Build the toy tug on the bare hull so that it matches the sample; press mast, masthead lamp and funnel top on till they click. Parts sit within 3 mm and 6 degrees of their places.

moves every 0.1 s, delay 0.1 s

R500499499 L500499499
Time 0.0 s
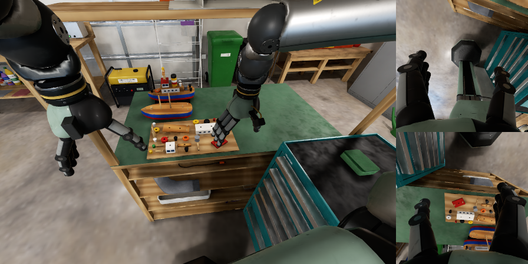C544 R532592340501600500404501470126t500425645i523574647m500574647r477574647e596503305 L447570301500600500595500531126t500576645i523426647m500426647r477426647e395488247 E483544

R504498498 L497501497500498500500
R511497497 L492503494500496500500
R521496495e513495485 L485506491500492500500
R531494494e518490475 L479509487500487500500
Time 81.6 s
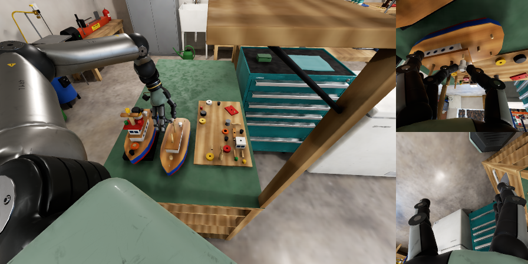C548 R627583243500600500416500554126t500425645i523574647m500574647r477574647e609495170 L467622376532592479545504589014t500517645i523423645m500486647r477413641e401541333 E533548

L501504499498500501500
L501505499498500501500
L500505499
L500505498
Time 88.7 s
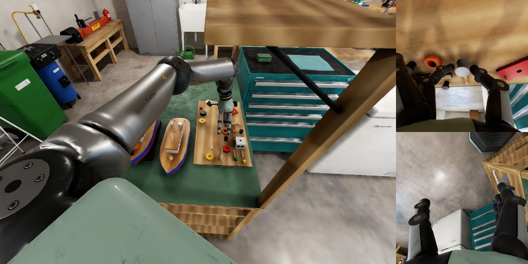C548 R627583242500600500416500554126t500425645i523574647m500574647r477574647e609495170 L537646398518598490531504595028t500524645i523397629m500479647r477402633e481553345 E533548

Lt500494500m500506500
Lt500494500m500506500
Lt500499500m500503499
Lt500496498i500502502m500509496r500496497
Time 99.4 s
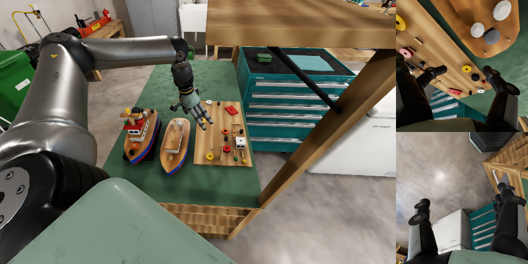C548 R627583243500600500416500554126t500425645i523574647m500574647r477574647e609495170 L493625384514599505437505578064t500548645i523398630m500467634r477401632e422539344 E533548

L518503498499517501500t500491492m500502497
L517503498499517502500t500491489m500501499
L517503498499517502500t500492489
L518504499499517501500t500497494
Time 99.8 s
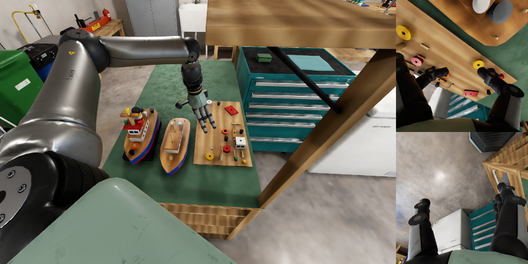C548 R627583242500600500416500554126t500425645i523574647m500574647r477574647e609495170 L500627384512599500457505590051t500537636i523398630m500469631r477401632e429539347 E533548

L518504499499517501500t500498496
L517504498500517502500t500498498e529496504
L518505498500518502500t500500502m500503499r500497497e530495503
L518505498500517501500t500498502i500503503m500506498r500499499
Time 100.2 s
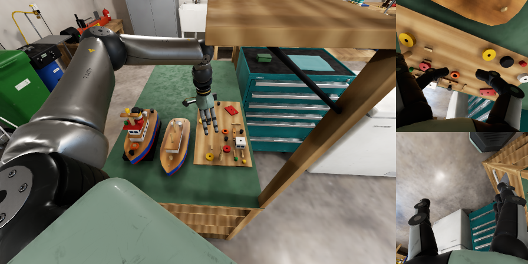C548 R627583242500600500416500554126t500425645i523574647m500574647r477574647e609495170 L508629383509599496482506598047t500534629i523398630m500469631r477401632e440538349 E533548

L518505498500517501500t500499499i500499500m500499500r500496497
L517506498500517502500m500498501r500497498
L517507498500517502500r500496496
L518507498500517502500
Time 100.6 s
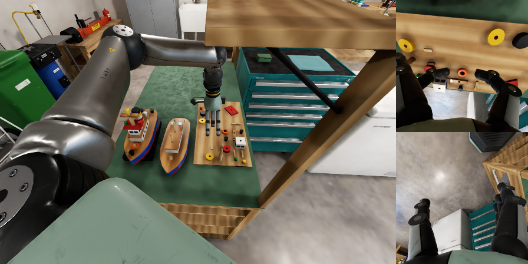C548 R627584242500600500416500554126t500425645i523574647m500574647r477574647e609495170 L517633383505600493511507599045t500533629i523398630m500470631r477399631e455538349 E533548

L518507499500518502500r500497497
L517507498501517501500
L517508498501517501500r500496496
L516510498501517502500r500496496
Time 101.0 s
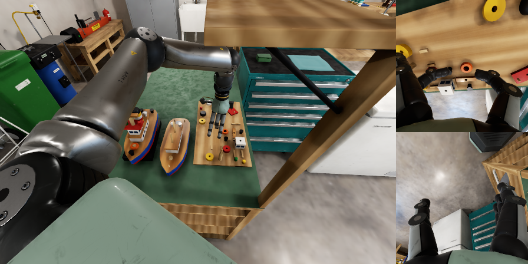C548 R627584242500600500416500554126t500425645i523574647m500574647r477574647e609495170 L524636383501600492534507594045t500533629i523398630m500470631r477400632e465538348 E533548

L517512498501516502500
L514512498501514501500
L511512499501511501500
L506510499500507500500
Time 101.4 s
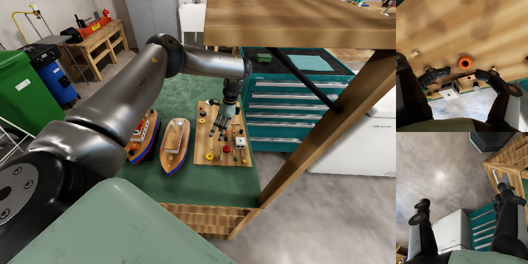C548 R627584242500600500416500554126t500425645i523574647m500574647r477574647e609495170 L530641383496600494555508583045t500533629i523398630m500470631r477400632e477541346 E533548

L502508499500504500500
L499504499
hold
hold
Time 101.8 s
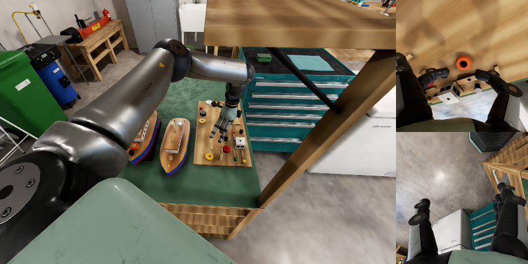C548 R627584242500600500416500554126t500425645i523574647m500574647r477574647e609495170 L532644383495600494559508581045t500533629i523398630m500470631r477400632e481543345 E533548

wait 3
L498500500
L497500500
hold
hold
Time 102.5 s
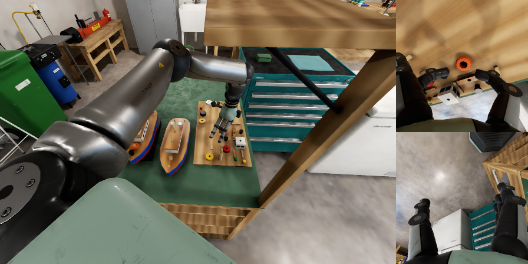C548 R627584242500600500416500554126t500425645i523574647m500574647r477574647e609495170 L532644383495600494559508581045t500533629i523398630m500470631r477400632e480543345 E533548

hold
L499502499
L499505499501500499500
L499508499
L498510500
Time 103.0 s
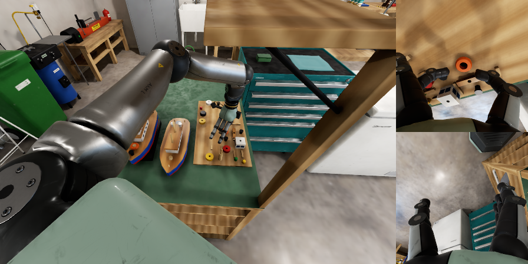C548 R627584242500600500416500554126t500425645i523574647m500574647r477574647e609495170 L532646383496600495559507581045t500533629i523398630m500470631r477400632e480544345 E533548

L499511500
L499509499
L498506499
L498504500
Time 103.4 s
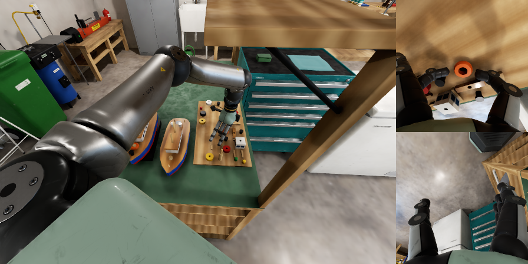C548 R627584242500600500416500554126t500425645i523574647m500574647r477574647e609495170 L532650383496600495559507581045t500533629i523398630m500470631r477400632e480547345 E533548

hold
L499500499
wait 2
Lt500496500m500502500r500497497
Lt500493500m500505500
Lm500505500
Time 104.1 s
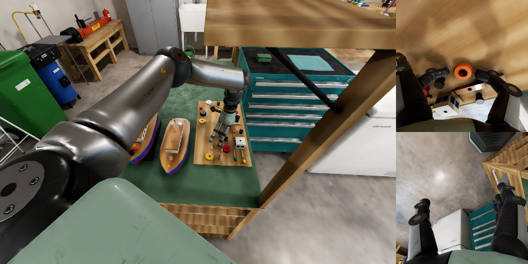C548 R627584242500600500416500554126t500425645i523574647m500574647r477574647e609495170 L532651383496600495559507581045t500532629i523398630m500470631r477400632e480548345 E533548

Lt500495500m500505500
Lt500497500m500505500
Lt500497500m500505500
Lt500502500m500501500
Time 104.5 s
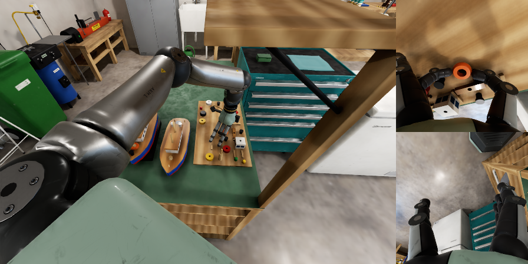C548 R627584242500600500416500554126t500425645i523574647m500574647r477574647e609495170 L532651383496600495559507581032t500526629i523398630m500476631r477401632e480548345 E533548

Lt500500499i500500499m500504498r500497498
Lt500497498i500503502m500507496r500501500
Lt500495497i500506505m500510495r500504503
Li500506505m500506498r500506505
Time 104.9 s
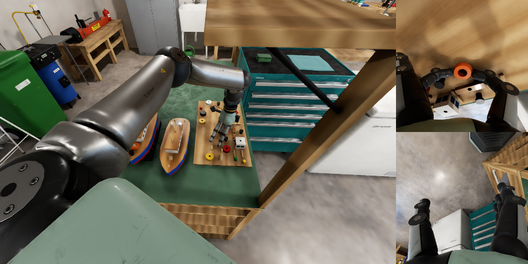C548 R627584242500600500416500554126t500425645i523574647m500574647r477574647e609495170 L532651383496600495559507581031t500526629i523401632m500478630r477400632e480548345 E533548

Lt500495499i500504503m500506499r500506505
Lt500494498m500507498r500507505
Li500502501m500509497r500505504
Lt500493498i500503502m500510497r500506504
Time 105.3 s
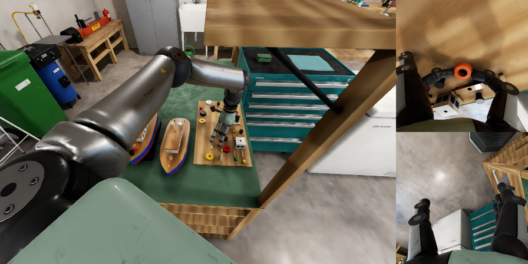C548 R627584242500600500416500554126t500425645i523574647m500574647r477574647e609495170 L532651383496600495559507581029t500525628i523408638m500479630r477406636e481548345 E533548

Li500504503r500506504
L499498500i500505503
L499495500i500503502r500506504
L497488499i500501500r500506504
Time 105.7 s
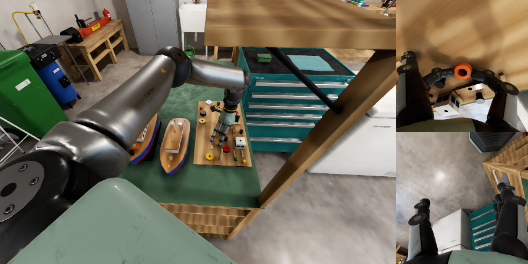C548 R627584242500600500416500554126t500425645i523574647m500574647r477574647e609495170 L532651383496600494559507580029t500525629i523412641m500479631r477408638e481547345 E533548

L493481498i500501501m500511495r500505503
L480473497500500500500
L469467495
L461466493i500498499r500503501
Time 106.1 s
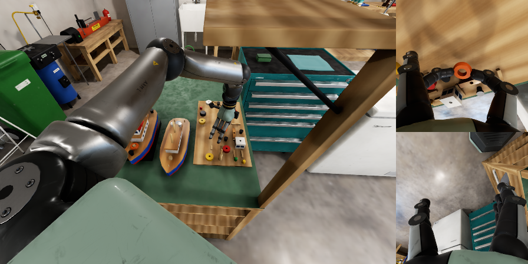C548 R627584242500600500416500554126t500425645i523574647m500574647r477574647e608495170 L528643382496600495559507580028t500524629i523413642m500478631r477414642e474542347 E533548

L458467490
L457469488r500503502
L458470485500502500500r500505502
L460472482500508500500
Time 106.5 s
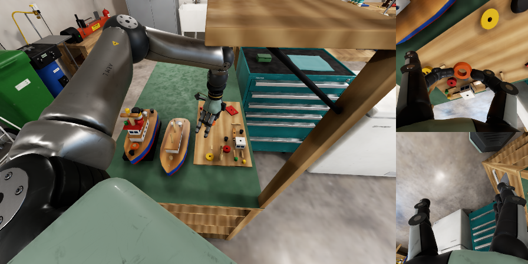C548 R627584242500600500416500554126t500425645i523574647m500574647r477574647e609495170 L511629378497600495559506580028t500524629i523413641m500478631r477417643e453531348 E533548

L460474479499513501500r500502501
L462478477499516501500r500501500
L464481476499518501500e466485487
L466485473500518501500e469483485
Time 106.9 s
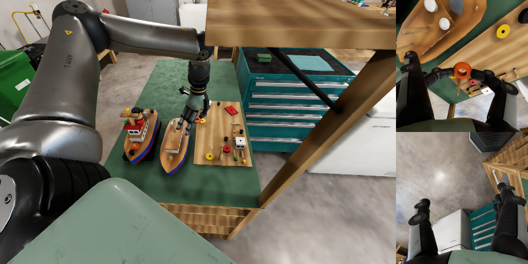C548 R627584242500600500416500554126t500425645i523574647m500574647r477574647e609495170 L494618369496600496572506569028t500524629i523413641m500478631r477421645e433526344 E533548

L468487470500518501500e468489485
L470492468499518501500e469498487
L471498466499518501500
L473507463499517500500
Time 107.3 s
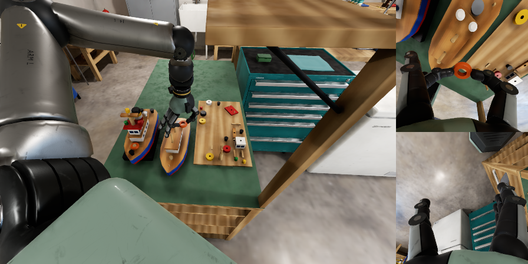C548 R627583243500600500416500554126t500425645i523574647m500574647r477574647e609495171 L480613356494600497588506546028t500524629i523413641m500478631r477422645e418521338 E533548

L475517463499516500500
L481529468500514501500
L487539475500511501500
L492539484499506500500
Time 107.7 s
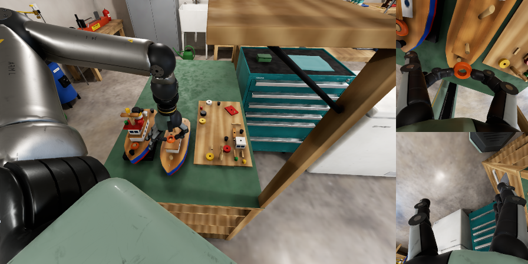C548 R627583243500600500416500554126t500425645i523574647m500574647r477574647e610495171 L470623340493600499598507521028t500524629i523413641m500479631r477422645e407530335 E533548

L496532492499502500500
L498522496500501500500
L499512498
L499505499
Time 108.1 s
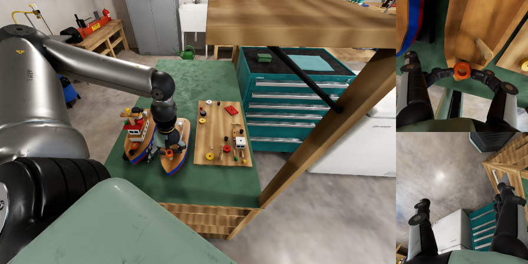C548 R627583243500600500416500554126t500425645i523574647m500574647r477574647e609495170 L468635337493600498598507517028t500524629i523413641m500479631r477422645e407534336 E533548

hold
hold
L500499499
hold
L501502499499500502500
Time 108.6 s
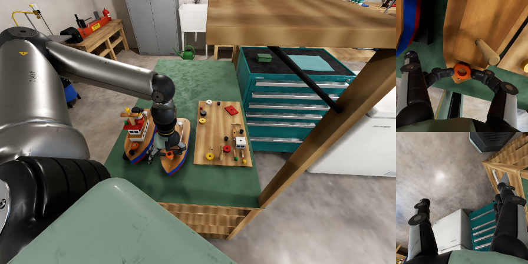C548 R627583243500600500416500554126t500425645i523574647m500574647r477574647e609495171 L468636337493600498598507517028t500524629i523413641m500479631r477422645e407535336 E533548

L502504499498500503500
L503504499498500504500
L502504499
L501505498
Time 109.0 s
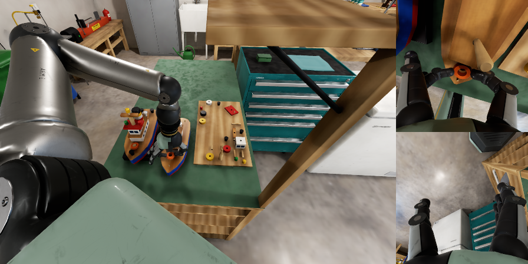C548 R627583243500600500416500554126t500425645i523574647m500574647r477574647e609495171 L469638337488599496598512517028t500524629i523413641m500479631r477422645e412534339 E533548

L499505498
L499505499
L500506500
L500506499
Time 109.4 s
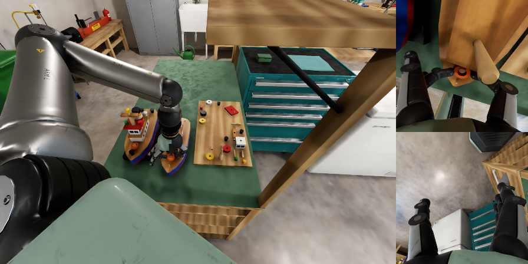C548 R627583243500600500416500554126t500425645i523574647m500574647r477574647e609495171 L469640336488599496598512517028t500524629i523413641m500478631r477422645e414535340 E533548

L500505499
L500503499
hold
L500499499
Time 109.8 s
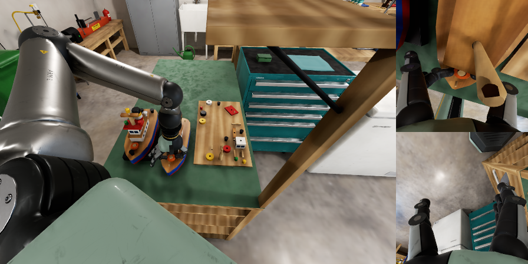C548 R627583243500600500416500554126t500425645i523574647m500574647r477574647e609495171 L469642337488599496598512517028t500524628i523413641m500478631r477422645e414536341 E533548

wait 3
Lm500512494
hold
Lt500497499m500506497
Lt500500499i500499500m500501500
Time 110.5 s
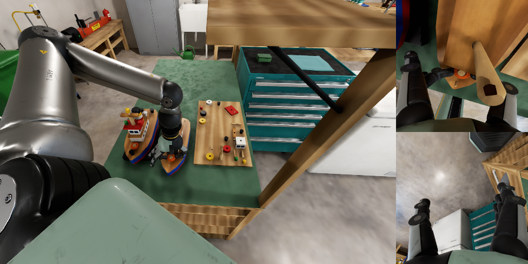C548 R627583243500600500416500554126t500425645i523574647m500574647r477574647e609495171 L469642336489599496598512517028t500524629i523413641m500478631r477422645e414536340 E533548

Lt500501500m500499500
hold
Lt500502500m500499500
L499500499i500501501m500499500
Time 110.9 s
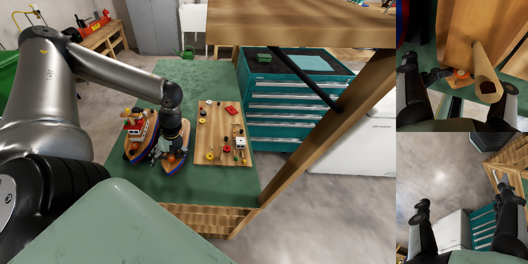C548 R627583243500600500416500554126t500425645i523574647m500574647r477574647e609495171 L469642336489599496598512517031t500525628i523412641m500477631r477422645e414536340 E533548

Lt500505500i500501501m500495500r500498499
Lt500507501i500493495m500491500r500488494
Lm500493499r500483491
Lt500503500i500488491m500497499r500486492
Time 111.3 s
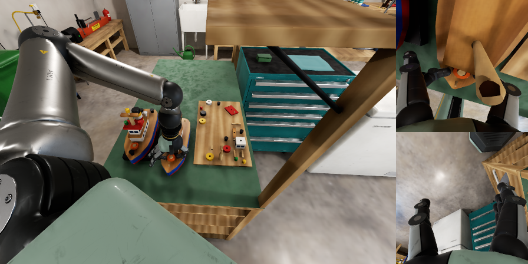C548 R627583243500600500416500554126t500425645i523574647m500574647r477574647e609495171 L469642336489599496598512517041t500530629i523410640m500471631r477416642e414536340 E533548

Lt500502501r500488491
Lt500502501r500492493
L499496499r500493494
L499490499i500496496
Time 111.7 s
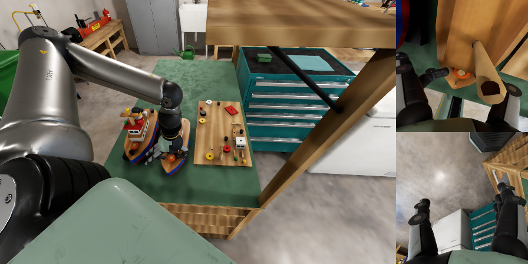C548 R627583243500600500416500554126t500425645i523574647m500574647r477574647e609495171 L469641336489599496598512517045t500532629i523401632m500469630r477400631e414536340 E533548

L500483499t500500499i500497497
L500475500t500499500i500497497
L499472499i500497498r500499499
L499476499
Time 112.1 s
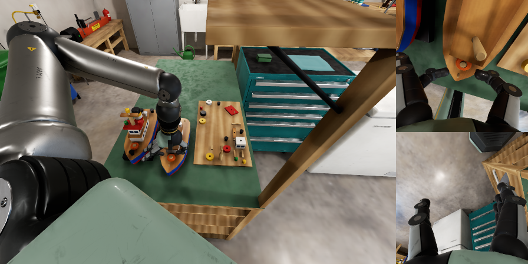C548 R627583243500600500416500554126t500425645i523574647m500574647r477574647e609495170 L469633336489599496598512517045t500532629i523401632m500469630r477398630e412533339 E533548

L500483499i500497497
L500489499
L500494500
hold
